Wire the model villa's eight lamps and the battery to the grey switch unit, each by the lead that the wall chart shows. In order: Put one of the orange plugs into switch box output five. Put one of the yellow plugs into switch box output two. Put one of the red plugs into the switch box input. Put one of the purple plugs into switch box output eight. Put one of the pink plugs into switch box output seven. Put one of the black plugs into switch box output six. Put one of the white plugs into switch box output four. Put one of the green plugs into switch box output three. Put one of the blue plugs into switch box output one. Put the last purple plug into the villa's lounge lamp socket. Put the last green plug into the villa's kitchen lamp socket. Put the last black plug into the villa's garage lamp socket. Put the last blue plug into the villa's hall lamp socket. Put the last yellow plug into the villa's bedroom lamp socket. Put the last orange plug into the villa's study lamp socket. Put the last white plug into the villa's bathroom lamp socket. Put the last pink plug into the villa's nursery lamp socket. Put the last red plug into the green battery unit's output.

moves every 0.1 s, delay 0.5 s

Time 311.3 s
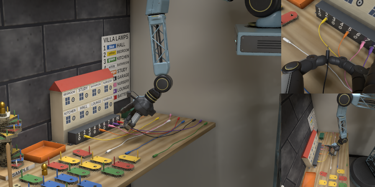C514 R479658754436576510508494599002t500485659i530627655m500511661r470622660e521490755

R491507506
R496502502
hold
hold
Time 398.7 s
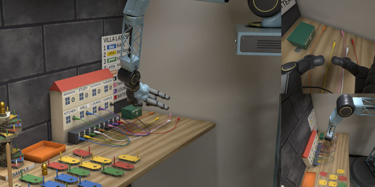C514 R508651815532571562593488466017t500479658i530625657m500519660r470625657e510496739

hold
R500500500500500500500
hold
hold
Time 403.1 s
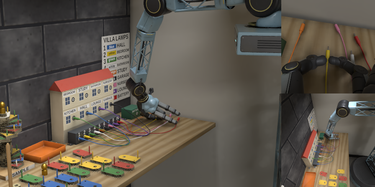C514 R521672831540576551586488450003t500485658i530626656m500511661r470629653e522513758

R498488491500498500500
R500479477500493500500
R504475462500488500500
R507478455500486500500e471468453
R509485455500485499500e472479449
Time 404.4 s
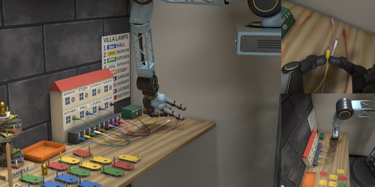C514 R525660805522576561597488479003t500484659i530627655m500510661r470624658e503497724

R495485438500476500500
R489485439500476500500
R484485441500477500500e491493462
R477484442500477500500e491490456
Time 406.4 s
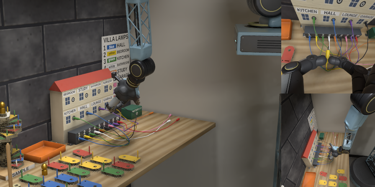C514 R465628734456576548561486578003t500484659i530627655m500510661r470624658e505461684

R478504509e495513500
R492504506e497509502
R498501503e499503502
Re500500502
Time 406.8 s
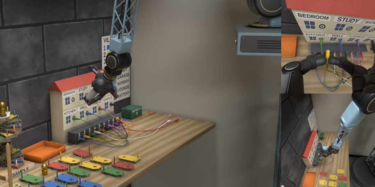C514 R440623741455576547558486580003t500484659i530627655m500510661r470624658e504463682

hold
hold
hold
hold
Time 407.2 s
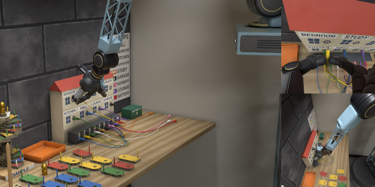C514 R432624744455576546558486580003t500484659i530627655m500510661r470624658e503467682

hold
R495500500
R490500500
R489500502
R493499503
R496499505
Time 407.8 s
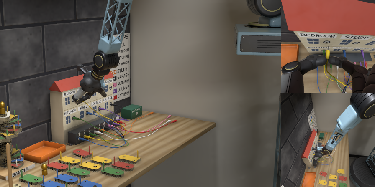C514 R432624744454576547558486580003t500484659i530627655m500510661r470624658e503467682

R497499505
hold
hold
hold
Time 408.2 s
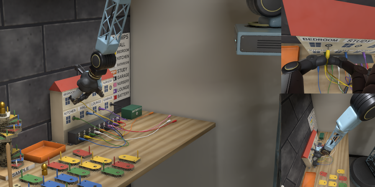C514 R429624745454576547558486580003t500484659i530627655m500510661r470624658e502468681

R498499506
R496499508
R494499509
R494500508500500500500
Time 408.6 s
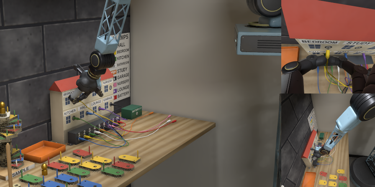C514 R428624745454576546558486580003t500484659i530627655m500510661r470624658e502469681

R493499508
R492500509
R493500507
hold
hold
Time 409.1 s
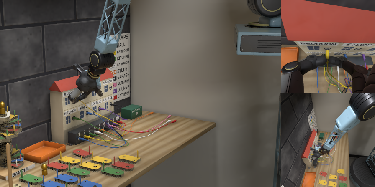C514 R427624747454576546558486580003t500484658i530627655m500511661r470624658e502469682

R499500503t500514491m500478485
R502500501t500505498m500492496r500501499
Rt500499500m500500501r500501500
R503499501m500501500
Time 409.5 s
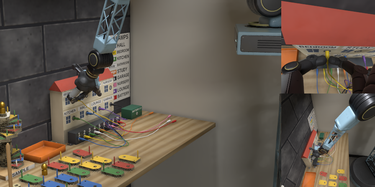C514 R426624748454576546558486581003t500484658i530627655m500511661r470624658e502470683

R506494498t500499500m500502500e502494497
R511488497500501500500t500499500e505486495
R523480500501504501500t500497499m500504500e508478492
R534476508502509503500t500494499i500499501m500508499e509477490
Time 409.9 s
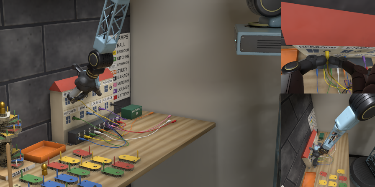C514 R426624748454576546558486580003t500484659i530627655m500510661r470623658e502469683

R542483522503515504500t500496499m500507499
R543491535505520505500t500498500
R543497542506522505500i500499501r500501499
R542499543506523504500t500501500
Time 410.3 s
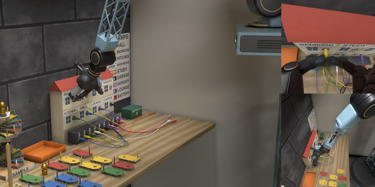C514 R431619748455575547560486579007t500482659i530627655m500512661r470624658e504464682

R543499544506523503500
R542500544505523502500e492524482
R540500544504523501500m500499500r500502498e492524489
R539500542503522500500
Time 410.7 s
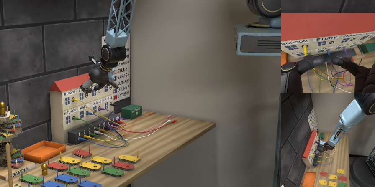C514 R450614762464569563580487559017t500478658i530625656m500519661r470624658e505461678

R539500542501522500500
R540500544501523500500
R541500547500524500500
R541502546500524500500r500503497
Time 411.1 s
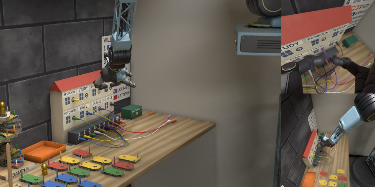C514 R464613778481565574593488535016t500479658i530625657m500519661r470623659e502469674

R541505546498523500500
R540512544497522500500
R537522542495521501500
R533532538493520502500
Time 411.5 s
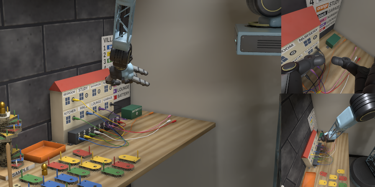C514 R481613795504564577599488504016t500479658i530625657m500518660r470623659e502470688

R530538535491518503500
R530542533490517504500e524526568
R530544534490517506500e527531566
R530545534491517507500
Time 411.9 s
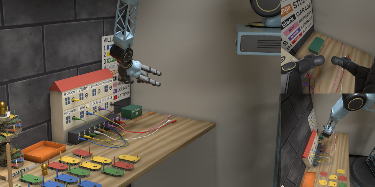C514 R497618813527566570596488474016t500479658i530625657m500518660r470622659e506471716

R527545536491517507500
R524544538492516507500
R513539541494513506500
R500533542496508504500
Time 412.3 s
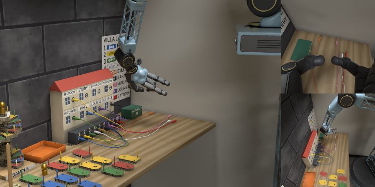C514 R509635826540576552587488452016t500479658i530625657m500518660r470622659e515482743

R491523536498503503500
R490514525
R492505513
hold
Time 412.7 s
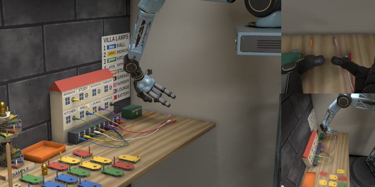C514 R518653841543584534575488435016t500479658i530625657m500518660r470622659e530499767

hold
R500500500500500500500
hold
hold
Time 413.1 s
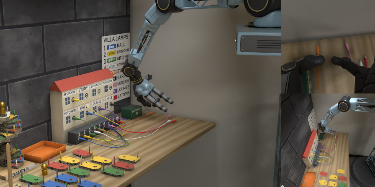C514 R515659852542585531573488432016t500479658i530625657m500518660r470622659e536513774

R499503502
R499507506
R499513511
R497517516500501500500
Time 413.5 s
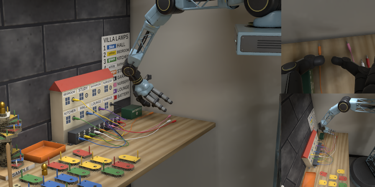C514 R515660852542585531573488432016t500479658i530625657m500518660r470622659e536513774

R498522514
R499523511
R500520507
R500514503
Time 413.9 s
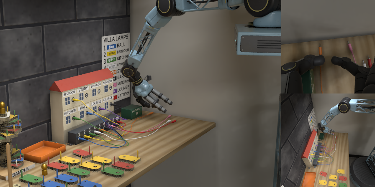C514 R514662854542585531573488433016t500479658i530625657m500518660r470622659e537518774

R500507501
hold
hold
Rt500503501m500496500r500502498
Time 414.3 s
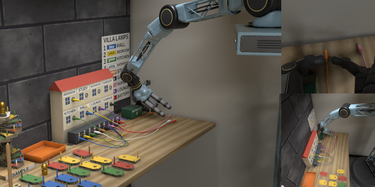C514 R514671859543585530572488432016t500479658i530625657m500518660r470622659e541533775

Rt500504501m500495500
Rt500504500m500494499
Rt500504500m500494500r500503497
Rt500504500m500495500
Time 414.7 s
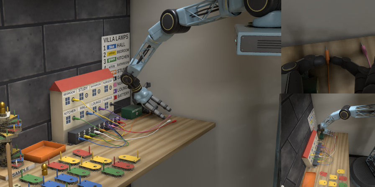C514 R513672859543585530572488432015t500480657i530625657m500518660r470622659e541535774

Rm500495500
Rt500501498i500498501m500495497r500503497
Rt500501498i500496503r500501499
Ri500495504
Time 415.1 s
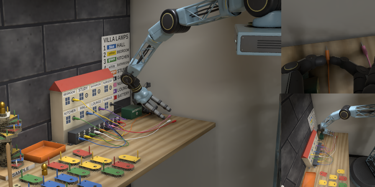C514 R513672859542585531572488432005t500484658i530625657m500512660r470621660e541535774

Rt500502498i500496504r500500499
Rt500504498i500496503m500494497r500500499
Rt500505498i500495504m500493497
Ri500495504m500492496r500501499
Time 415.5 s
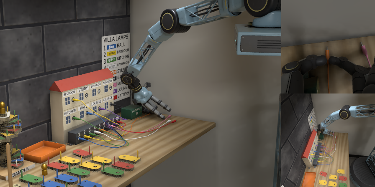C514 R513672859543585531572488432004t500484658i530623658m500511660r470620661e541535774

hold
Rt500507497i500496503m500491495r500501499
Rt500507496m500490494
hold
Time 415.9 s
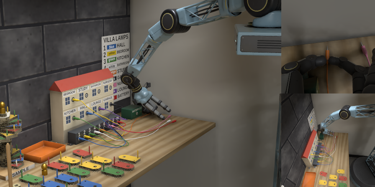C514 R514672859543585530572488432004t500484658i530618663m500511660r470617663e541535774

Rt500508496i500497502m500488494r500501500
hold
Rt500509495i500497502m500487492
Ri500497502m500486492r500498502
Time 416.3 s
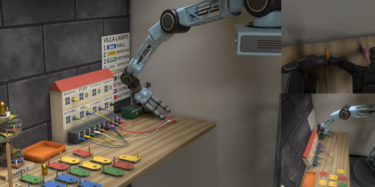C514 R514672859543585530572488432003t500484658i530613666m500511660r470616664e541535774

Rt500510494m500485491r500495504
hold
Rt500511494i500498501m500484490r500497502
Ri500497502m500483489
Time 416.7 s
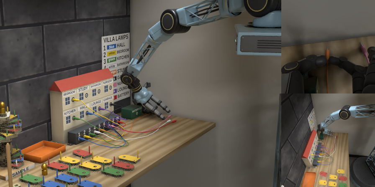C514 R514672859543585530572488432003t500484658i530610668m500511660r470617663e541535774

hold
Rt500512493i500497502m500482489r500495504
Rt500512492m500481488r500493505
hold
Rt500513492i500498501m500480487r500497502
Rt500514491i500498501m500479486r500495503
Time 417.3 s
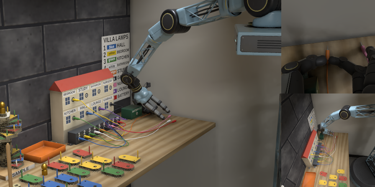C514 R514672859543585530572488432003t500484658i530607670m500511660r470616664e541535774

Ri500497501m500478486r500494504
Ri500497501m500478485r500493505
Rt500515490i500497501m500477484r500492505
hold
Rt500516489i500498501m500476483r500492505
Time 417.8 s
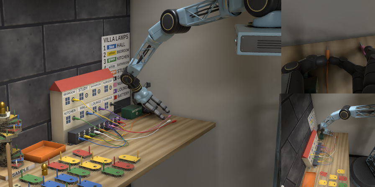C514 R514672859543585530572487432003t500484658i530603672m500511660r470614665e541536774

hold
Rt500517489i500497502m500475482r500492505
hold
Rt500517488i500497502m500473481
hold
R499502501502500501500
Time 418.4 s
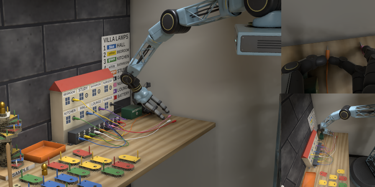C514 R514672859543585529572487432003t500484658i530600674m500511660r470613666e541536774

Ri500498501r500492505
hold
Ri500508495r500507495
Ri500516491r500514488
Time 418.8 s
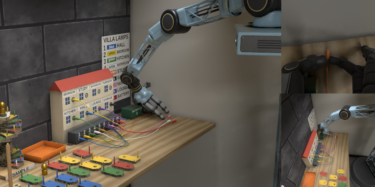C514 R514672859543585529572487432003t500484658i530597676m500511660r470612666e541536774

Ri500516491r500514488
Ri500516490r500514487
Ri500515489r500505495
Ri500514488r500501500
Rr500497503
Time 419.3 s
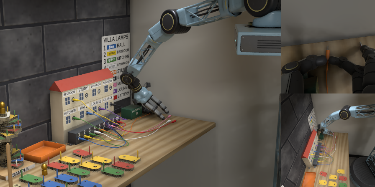C514 R514672859543585530572487432003t500485658i530602673m500511660r470618663e541536774

hold
hold
hold
R503494498e496487500
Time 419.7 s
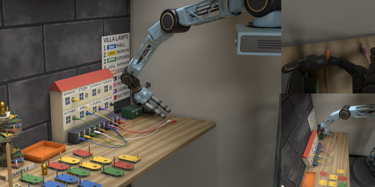C514 R513672859543585531572489432003t500485658i530621660m500511660r470628653e541535774

R506486496e493473501
R508474490501498499500
R510467482502497498500
R507464473504494496500
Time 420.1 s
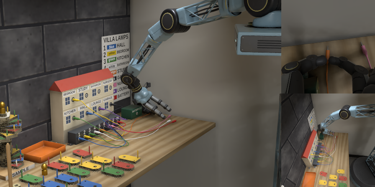C514 R513672859542585531572489432003t500485658i530626655m500511660r470626655e541535774

R503468462507491493500
R498471453509488491500
R493473447511485490500e474461468
R490474446512483491500e486465479
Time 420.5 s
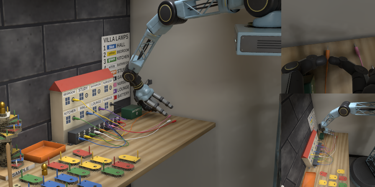C514 R517664856542584533574489433003t500484658i530626655m500511660r470626655e536518774

R486476445512480492500e485469475
R479476440512477494500e470473452
R473478439511476495500e464479438
R473480445509475496500
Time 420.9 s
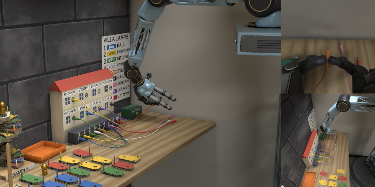C514 R517652839543576549582489444003t500484658i530626655m500511660r470626655e523500759

R472483448507474497500
R470484448506473498500
R468484447505473499500
R467484449504473500500
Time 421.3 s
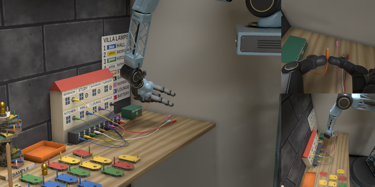C514 R509641815528563573595489473003t500484659i530626655m500510660r470626655e514488743

R465484453501474500500
R462485455498474499500
R458485459493474497500
R455486464489475495500
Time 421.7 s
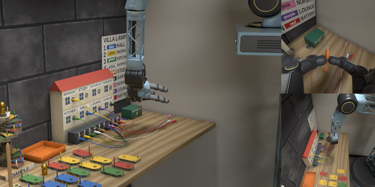C514 R498636797504557582599487504003t500484659i530626655m500510660r470626655e504483719

R452486469486476492500
R449487472484477489500
R448488476484479487500
R449490482485481487500
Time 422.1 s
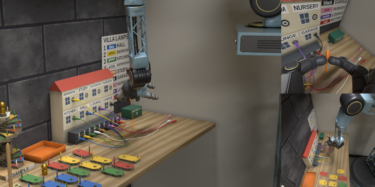C514 R482629778476559577591486540003t500484659i530626655m500510660r470626655e503474708

R457494490489486490500
R469498498493492494500
R483500503
R493500503
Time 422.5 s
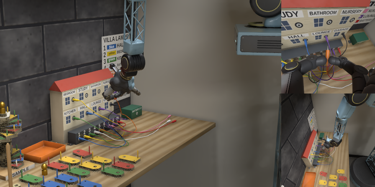C514 R462625765465576554572485568003t500484659i530626655m500510660r470626655e508460708

hold
hold
hold
R494500503
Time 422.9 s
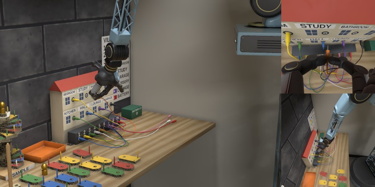C514 R449624763467585541561486578003t500484659i530626655m500510660r470626655e508459705

R488500506
R484500507
R484500506
R488499505
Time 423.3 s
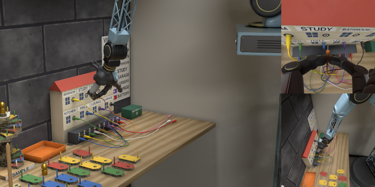C514 R449624763466585541561486578003t500484659i530626655m500510660r470626655e508459706

R492499505
R496500505
R497499505
hold
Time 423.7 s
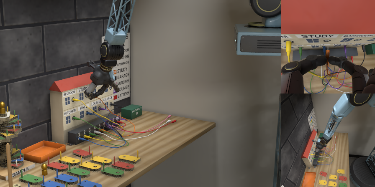C514 R443624765466585541561486578003t500484659i530626655m500510660r470626655e506462703

hold
R499499503500500500500
hold
hold
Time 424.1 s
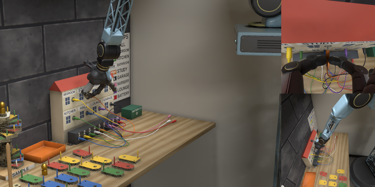C514 R441624767467585541561486578003t500484659i530626655m500510661r470626655e506463702

R498499505
R496499507
R494499509
R494499508
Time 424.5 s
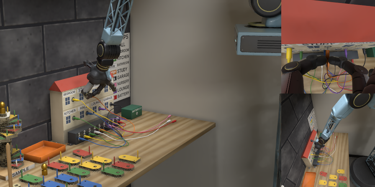C514 R441624767467585541560486579003t500484659i530626655m500510661r470626655e506463703

R492499508
R491499508
hold
hold
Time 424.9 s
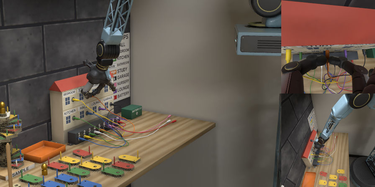C514 R440624768467585540560486579003t500485658i530626655m500511661r470626655e506464703

hold
R499499503t500509495i500500501m500485491
R502499501t500501500i500501500m500499500
R502499501t500499500i500499500m500501500
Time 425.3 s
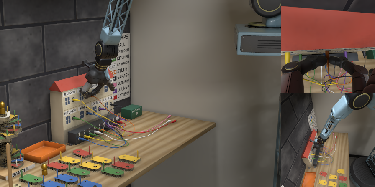C514 R439624769467585540560486579003t500485658i530626655m500511661r470626655e505465702

R503498501
R505494498t500499499i500499500m500502500
R511488496501501500500t500499499i500501499m500502500
R524480496502504503500t500495499m500505500
R538477500505509506500i500501500m500507499r500499501e513472504
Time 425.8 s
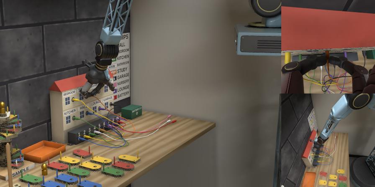C514 R439624769466585541560486579003t500484658i530627655m500511662r470626655e505464703

R548482510509515509500t500496500i500500501
R551491517511520510500t500499501m500503499
R552498523513523510500i500498502
R552499526513524508500
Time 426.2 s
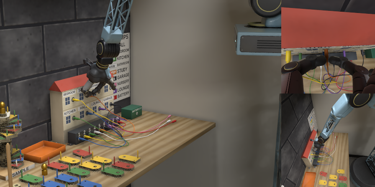C514 R442620768467584542561486578006t500483658i530625656m500513661r470626655e508458703

R553500527510525505500
R553500528507526503500
R553501529504527501500
R553503529502527500500
